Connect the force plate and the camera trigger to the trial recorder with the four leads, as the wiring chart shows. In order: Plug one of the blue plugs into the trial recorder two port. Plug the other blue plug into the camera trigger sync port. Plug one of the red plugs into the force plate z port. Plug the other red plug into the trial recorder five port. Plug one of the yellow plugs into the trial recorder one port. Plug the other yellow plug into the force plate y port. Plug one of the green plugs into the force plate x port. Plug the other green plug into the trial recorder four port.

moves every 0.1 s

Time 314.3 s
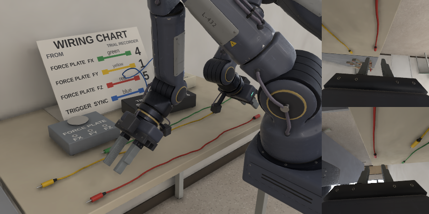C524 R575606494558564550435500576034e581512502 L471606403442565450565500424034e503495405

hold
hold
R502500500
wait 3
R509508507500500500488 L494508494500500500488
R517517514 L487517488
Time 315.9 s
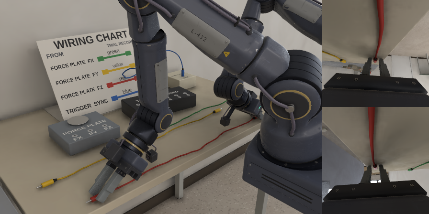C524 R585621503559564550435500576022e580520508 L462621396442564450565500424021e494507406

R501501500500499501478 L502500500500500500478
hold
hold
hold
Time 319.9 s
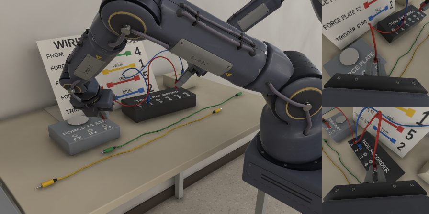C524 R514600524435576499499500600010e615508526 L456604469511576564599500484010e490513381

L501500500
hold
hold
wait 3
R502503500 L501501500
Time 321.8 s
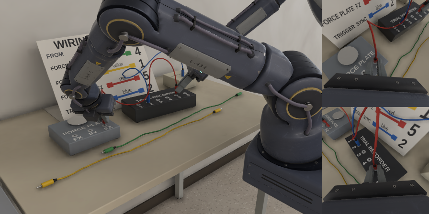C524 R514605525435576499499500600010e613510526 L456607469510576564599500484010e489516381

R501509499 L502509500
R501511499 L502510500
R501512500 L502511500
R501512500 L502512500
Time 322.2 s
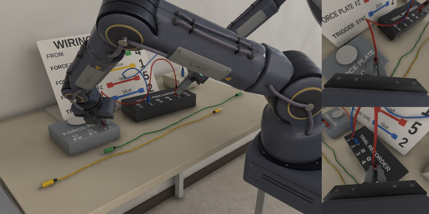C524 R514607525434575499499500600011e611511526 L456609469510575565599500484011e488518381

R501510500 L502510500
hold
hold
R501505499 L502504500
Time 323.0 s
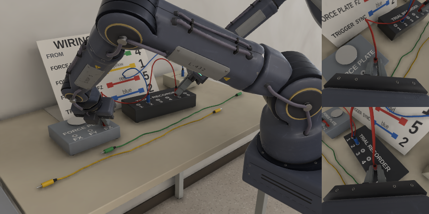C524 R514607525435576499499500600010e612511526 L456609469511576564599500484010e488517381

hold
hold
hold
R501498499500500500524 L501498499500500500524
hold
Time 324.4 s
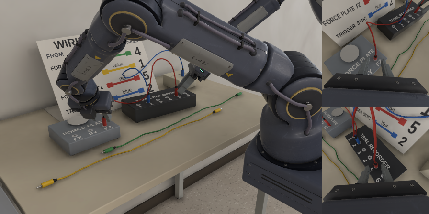C524 R517604524439580499499500600034e614508526 L455603465511579561598500482034e492511380

R512490496500500484500 L496477482486506503500
R512493494500500484500 L496480482484507504500
R511496493501498484500 L497482482483508505500
R512496493501497484500 L498482481482508505500
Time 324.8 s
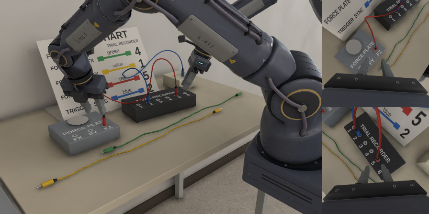C524 R521601522460592499498500600034e612506523 L453594457512591540596500472034e497502386

R512498492501495484500 L498484480483508505500
R512499491501492484500e486506498 L497485479484508506500
R511499490501490484500e484508497 L497487478484507507500
R511498491502490484500e482506494 L496488477484507507500
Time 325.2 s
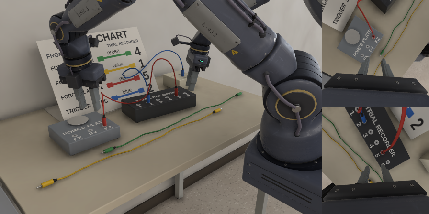C524 R526600519483599498487500599034e606507521 L452588448506598516592500461034e501496391

R512498491503491484500 L496489477484508507500
R512498492504491484500 L495490477484508508500
R512498492504490484500 L494492476484508509500
R512497492504490485500 L493494476484507509500
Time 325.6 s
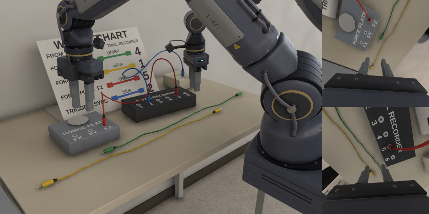C524 R531600515507600502473500596034e598508517 L449584438495600493587500451034e505493394

R512497493505490485500 L493496476484507509500
R512498493506490485500 L492498476485508510500
R512498493507491485500 L491502477486508510500
R513498493507491485500 L491506478486508510500e499501505
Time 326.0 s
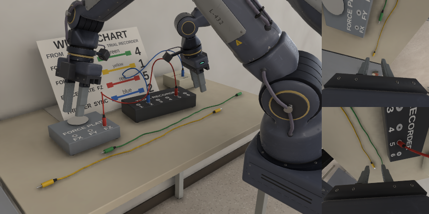C524 R535599512527595512460500591034e590509511 L445584428480594473581500441034e507491396

R512499493507490485500 L491511480486507511500e496504507
R512500493508490486500 L491513482486507511500
R512501493508491486500 L492516485487508512500
R512503494509490486500 L493518487487508512500
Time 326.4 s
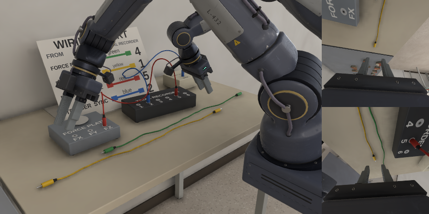C524 R540599509544585528447500585034e582511504 L440590420462582458574500433034e506492400

R509507495509490487500 L496521491488507512500
R507510496509490489500 L497524494489507512500
R504513497507493492500 L499526496491505510500
R502513499505495495500 L500526498494503506500
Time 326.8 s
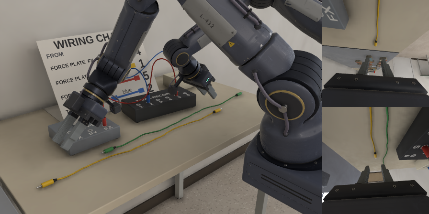C524 R543603507552573544436500577034e575516497 L438600417445567450567500426034e502498410

R501510500 L501519499498502503500
R501506500501499499500 L501511500
L502503500500500500500
hold
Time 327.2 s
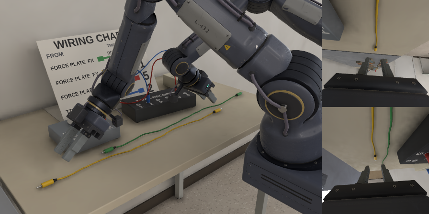C524 R543606507553570547434500575034e573518495 L438606417443565450566500425034e499502413

hold
L501499500
R503501501499500500488 L500501499500500500488
R509508506e503504509 L494508494
R516516513e505506514 L487516488500500501500
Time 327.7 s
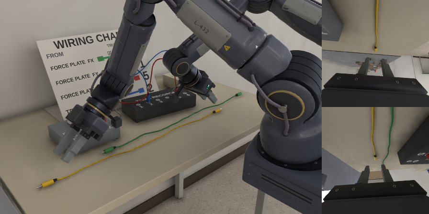C524 R544608508553571547434500575034e573519497 L437608416443565450566500425034e498503413

R520524516500501501500e505508515 L484522484
R520526516e504509514 L484525484
R514522512 L489522489
R509516507 L494516494
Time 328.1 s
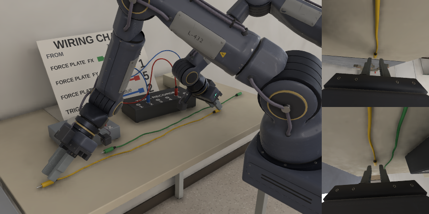C524 R551618515553571546435500576022e575522502 L430618410442564449566500425022e493511414

R505511503 L498510497
R502506500 L500504499
L501501500
hold
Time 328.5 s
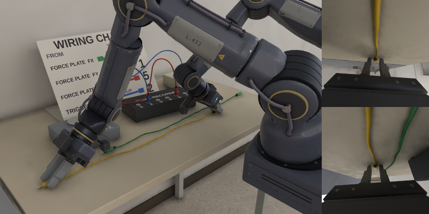C524 R552621516553571546435500576022e574524503 L430621409442564450566500425023e492514414

R501500500
hold
R501500500499500500478 L501500500500500500477
hold
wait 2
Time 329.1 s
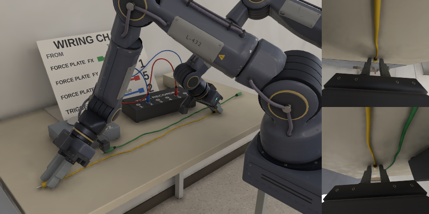C524 R552621516553571546435500576017e574524503 L430621409442564449566500425023e492514414

hold
hold
R501499499 L501498500
R501490499 L502491500
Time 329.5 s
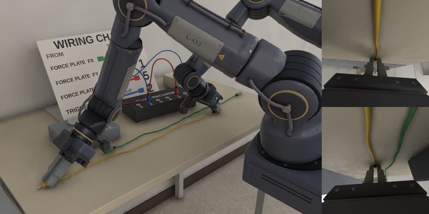C524 R552621516553571546435500576010e574524503 L430621409442564449566500425010e492514414

R500479499 L503480500
R499466500498502503500 L504467501502500499500
R498457500496503505500 L504459502503499496500
R497454501493506509500 L505457502506497493500e516471475
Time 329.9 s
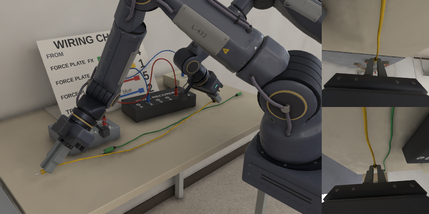C524 R551608515551575542436500577010e580514504 L430609410444567451566500425010e497504410

R495458500492509511500 L504460502508494492500e514476473
R493462500492512511500 L503464502509492491500
R490465499493513511500 L504466503509491491500
R489467499493513512500e519489508 L504467505510490491500
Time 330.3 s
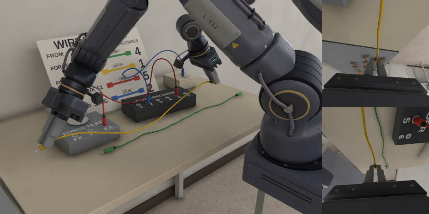C524 R547591515543586526449500586010e591504507 L432593411458579455574500432010e502495400

R488467498494514512500 L504467506510490491500
R487469498494514512500 L504468507510490492500
R485470497495513512500 L505469508511490493500
R482470497496513513500 L505469511511490493500
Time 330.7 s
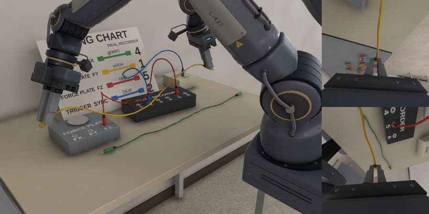C524 R541578514531595510468500595010e598499509 L433580414475590463583501444010e506492395

R481471496496513513500 L505470512511490493500
R480473497497513513500 L504472515511490494500
R478473497498513513500 L505472517512490494500
R477475496498513513500 L505475520512490494500
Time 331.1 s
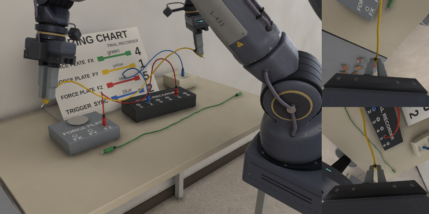C524 R532566513514599502486500599010e601496508 L435568420488596476590501457010e506492393

R474477496499514514500 L505477523512489495500
R473481496500513514500 L505480525511490496500
R471482496500513514500 L506481528512490496500
R470485496501513514500 L506485529513490496500
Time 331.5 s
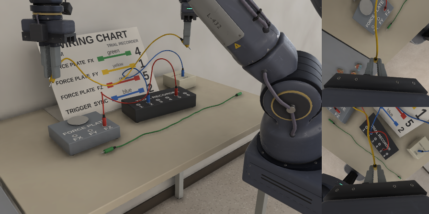C524 R519557511494600500506500600010e602494505 L436559431498600492596500472010e505493395

R468489496502513514500 L506489530513490497500
R467494496503513514500 L507494531513490498500
R467498495503513513500 L509499531513490498500
R467504495503513513500e488504493 L510507529513490498500
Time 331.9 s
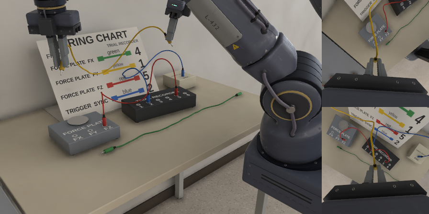C524 R505555510475597507526500597010e598494502 L439556444501599511599500486010e504493395

R468509494504514513500e488504492 L510514526514490499500
R472515493505513513500 L510520521514490500500
R475519493506513513500 L511523518513490500500
R478523494506513513500 L510525514513490500500
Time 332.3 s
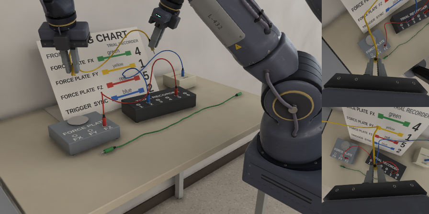C524 R492561507460590519544500590010e593495497 L443565454499595530600500501010e506492391

R480526494507513512500 L509528512513490501500
R484528494508513511500 L507528508513491502500
R487529495508513511500 L507528507513492502500
R490533496508514510500 L506530506513494502500
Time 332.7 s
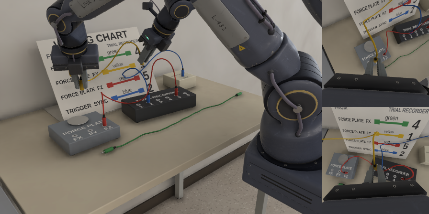C524 R484573505451579537561500579010e585496486 L445577458493588548599500515010e506492386

R492536497507514508500 L505533506513497502500
R494542498506513506500 L504539504512499502500
R497545499504511504500e472528475 L504542502510499502500
R500542499502507502500e478526485 L503538502507500502500
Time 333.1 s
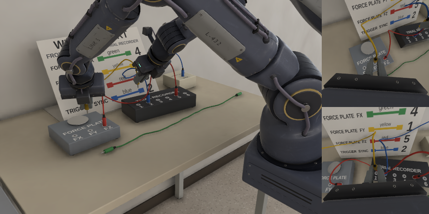C524 R480590504453571552575500567010e573504472 L447594460489578562598500518010e499501380

R501533500e484520492 L502530501503500501500
R502521500500501500500e490513496 L502519500
R502511500e495508499 L502510500
R502504499
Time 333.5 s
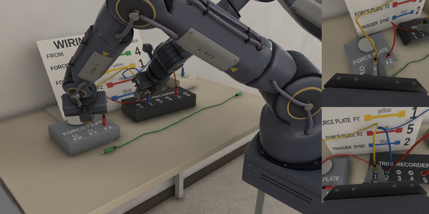C524 R480601504454571554577500564010e568510469 L447603461488576564598500518010e494508378

hold
hold
hold
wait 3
R501501500501500501500 L502501501
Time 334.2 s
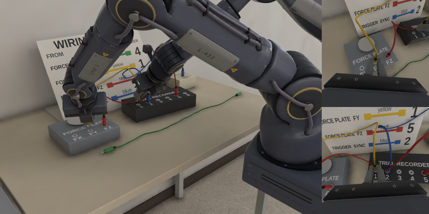C524 R480601504454571554577500564010e568510470 L447604461488576564598500518010e494508378

R501503500 L502504501
R502503499 L501504501
R502502500 L501503500
R501502500 L501502500
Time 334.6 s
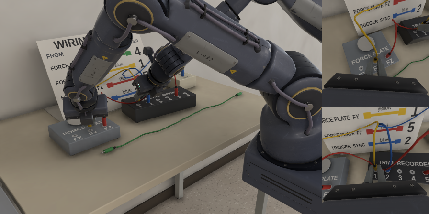C524 R480603504454570555577500564010e568511468 L447606461488576564598500518010e493510378

R501503500 L501502500
R501504500 L501503500
R501504500 L501504500
hold
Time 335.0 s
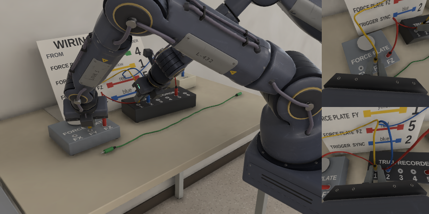C524 R480604503454570555577500564010e567512468 L447607461488576564598500518010e492511378

hold
hold
R501505500 L501505500
R501509500 L501509500
R501511500 L501511500
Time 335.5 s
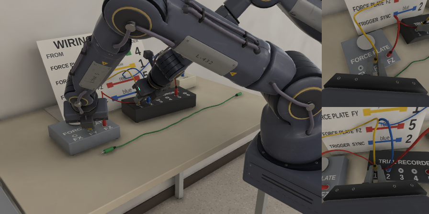C524 R480605503454570555577500564010e567513468 L447608461488576564598500518010e492512378

R501511500 L501511500
R501512500 L501512501
R501511501 L501509501
hold
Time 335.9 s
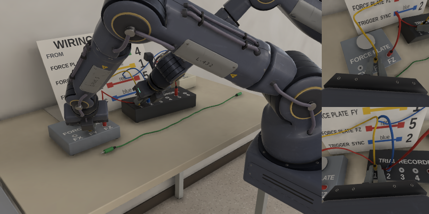C524 R480607503453569556577500564010e566514467 L447609461488575565598500518010e491514377

hold
R501504500 L502505500
R501501500 L502501500
R501499500 L502499500
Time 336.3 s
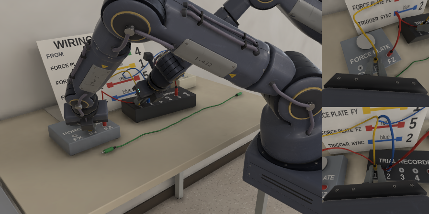C524 R480607503454570555577500564010e566514467 L447609461488576564598500518010e491513377

R501498500 L502498500
hold
hold
hold
R501498500500500500524 L502498500500500500524
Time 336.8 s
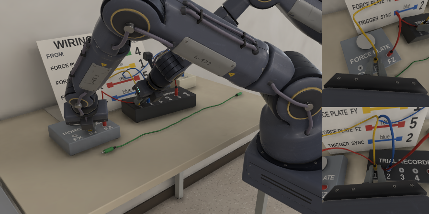C524 R480607503454570555577500564010e566513468 L447609461488576564598500518010e492512378

hold
hold
R502499500
hold
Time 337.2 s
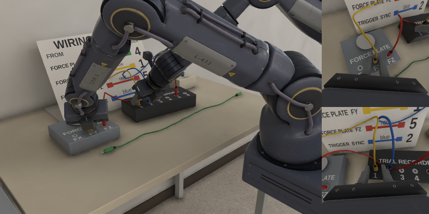C524 R480606503454570555577500564034e566513468 L447609461488576564598500518027e492512378

hold
hold
hold
R502498499
R506491497 L501497499
